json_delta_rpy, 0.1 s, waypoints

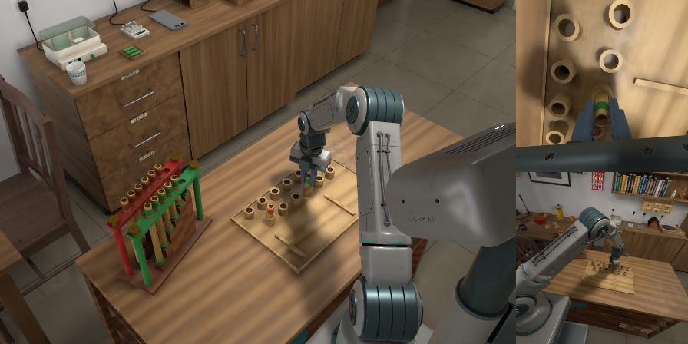R 511 -369 68, 0 0 -100, -97 -25 0, 17. Base. Camera -96 516 1119, 49 -53 -69, -74 -68 0

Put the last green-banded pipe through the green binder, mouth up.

{"arm": {"position": {"x": -0.4, "y": 0.4, "z": 18.7}, "rotation": {"roll": -0.1, "pitch": -0.2, "yaw": 0.0}, "grip": 0.10}}
